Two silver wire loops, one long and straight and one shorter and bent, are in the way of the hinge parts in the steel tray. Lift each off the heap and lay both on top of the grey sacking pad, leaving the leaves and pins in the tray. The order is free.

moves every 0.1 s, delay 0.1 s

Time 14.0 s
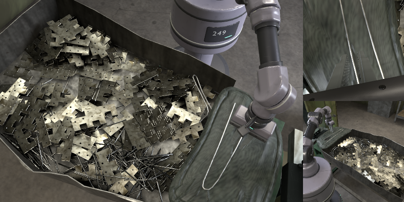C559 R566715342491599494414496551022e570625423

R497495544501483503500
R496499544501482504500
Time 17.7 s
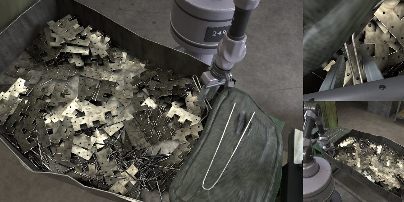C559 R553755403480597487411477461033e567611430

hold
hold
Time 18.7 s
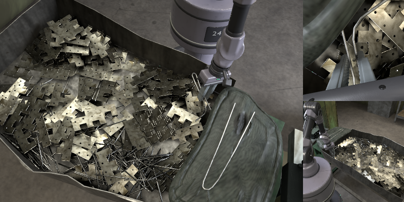C559 R549749403480597488409477466018e564604434

R486466502500507500500
R492459501
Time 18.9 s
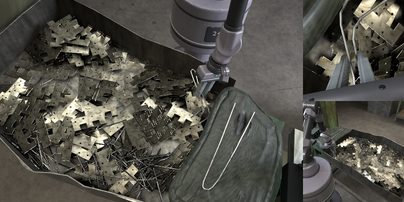C559 R546742403479597489407477472018e562599439

R498455500
R500458501
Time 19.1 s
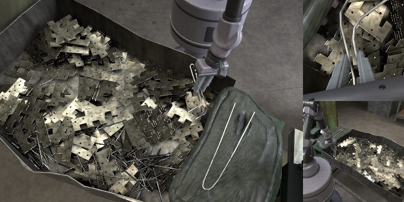C559 R545732403479597489406477473018e563592446

R500465500
R500475500
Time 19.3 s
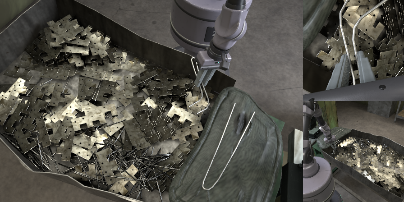C559 R545723404479597489406477473018e563587452

R501484500
R500492499
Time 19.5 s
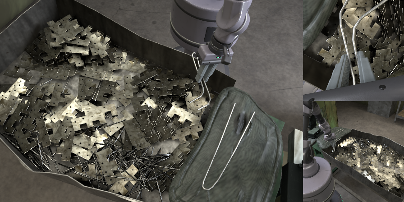C559 R545718404479597489406477473018e563585455

R500498499
hold
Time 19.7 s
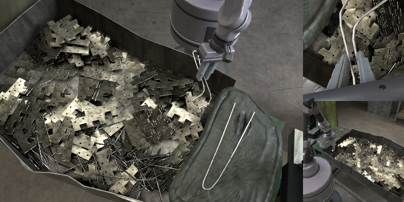C559 R545717403479597489406477473018e564585455

hold
R503499494500502499500
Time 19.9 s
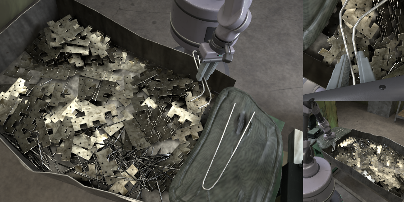C559 R545717403479597489406477473018e564585455

R508499486500503499500
R514500475499504498500
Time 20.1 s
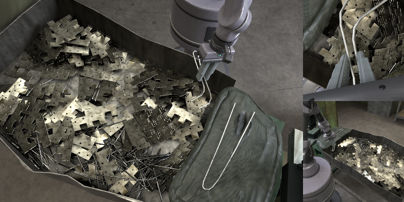C559 R546717402480597490406478475018e564586454

R519500467498506497500
R523500460498507496500
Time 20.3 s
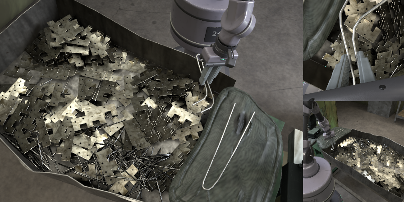C559 R549717395481598490405479479018e566588450

R526499456498507495500
R526499453497508495500
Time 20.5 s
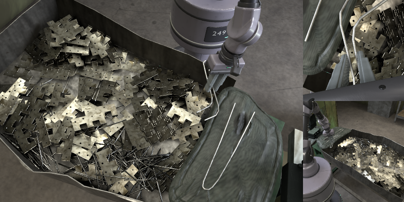C559 R554717386483598490403482484018e568592445

R527499453497508495500
R527499453497508494500
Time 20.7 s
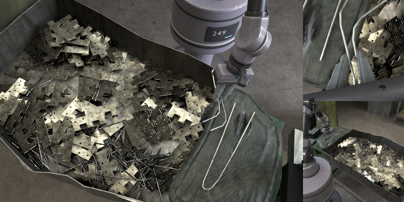C559 R560717376486598490402485491018e570597440

R527500452497509494500
R527500452498509495500
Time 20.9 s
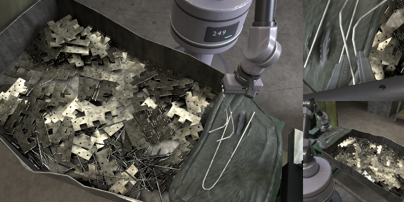C559 R566717366489599490401489498018e571603435

R527499452498508495500
R526499453497508495500
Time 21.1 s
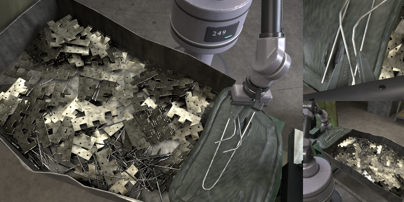C559 R572717355491599490400492504018e573611430

R526501453497508495500
R524510457498507495500
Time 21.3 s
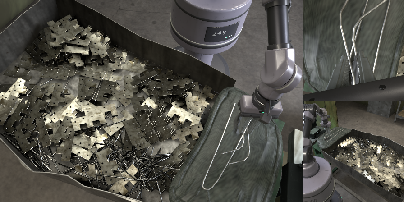C559 R577717345494599489401495511018e575622425

R519519464498506496500
R511525479
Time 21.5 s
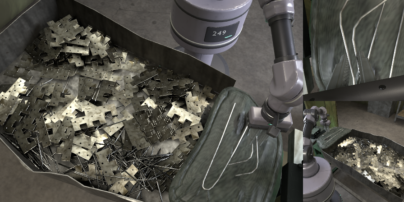C559 R582719337497599490401499516018e577636420

R504527492
R500521498
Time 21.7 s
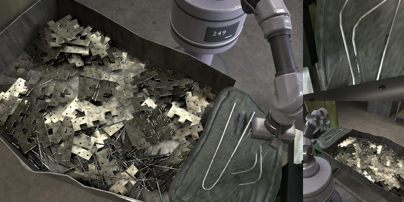C559 R584725333498599489402500518018e577642419

R499515499499501500515
R499507500500501500500
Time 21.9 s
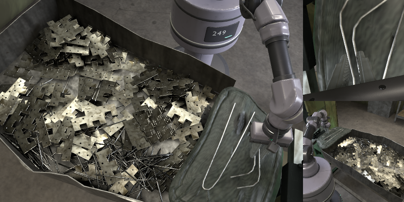C559 R584729333498599488402500518018e577644418

hold
hold
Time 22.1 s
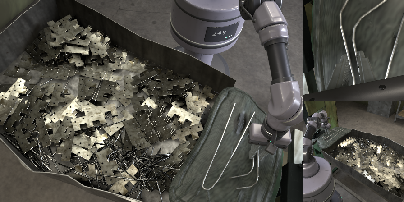C559 R584730333498599488402500518018e577644418

hold
hold
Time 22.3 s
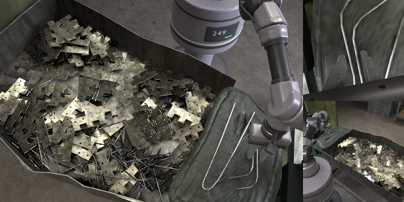C559 R584730333498599488402500518033e577644418

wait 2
R500494500
R500485501500500500503
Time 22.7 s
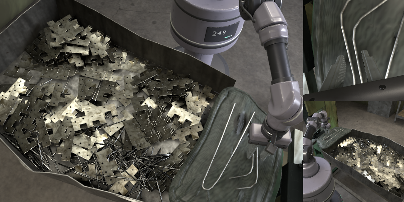C559 R584730333498599488402500518033e577644418

R500474504
R500465507500500500509
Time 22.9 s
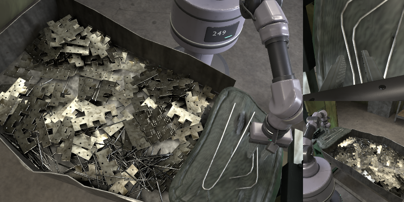C559 R584726333498599488402500518033e577639419

R499459514
R497457520501500500506
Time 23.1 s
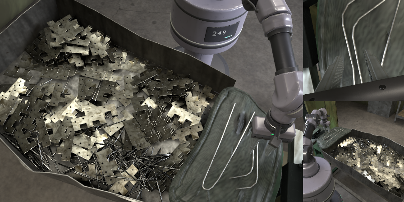C559 R584717335498599487402500518042e577629422

R497461521
R497468519
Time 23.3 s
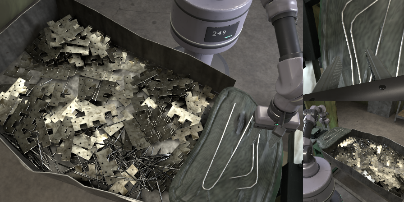C559 R583708340498599487402501518048e576619426

R498477515
R499485510
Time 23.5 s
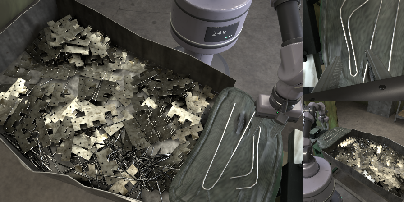C559 R583702344498599487402500518048e576613429

R500494505
R500499502500500500503
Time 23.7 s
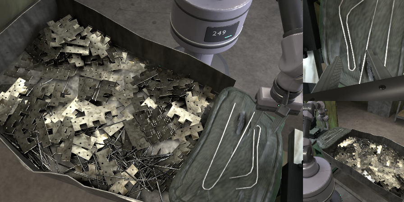C559 R583699345498599488402500518048e576611430

hold
hold
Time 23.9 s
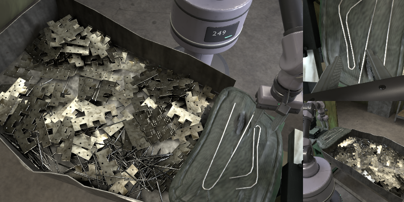C559 R583699346498599487402500518048e576610431

hold
hold
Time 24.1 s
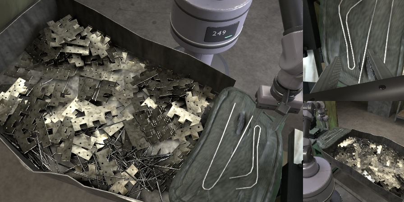C559 R583699346498599488402500518051e576611431

hold
hold
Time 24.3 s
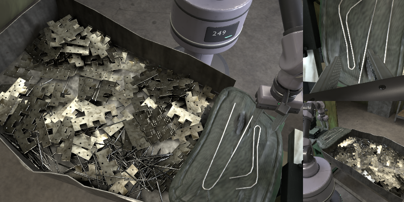C559 R583699346498599488402500518051e576611431

hold
hold
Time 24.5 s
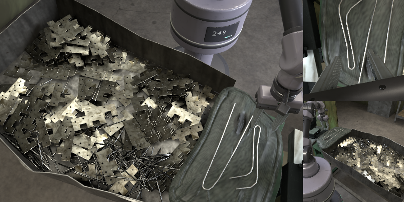C559 R583699346498599488402500518051e576611430

hold
hold
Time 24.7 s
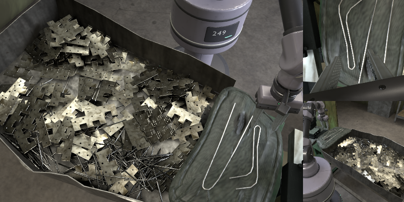C559 R583699346498599488402500518051e576611430

hold
hold
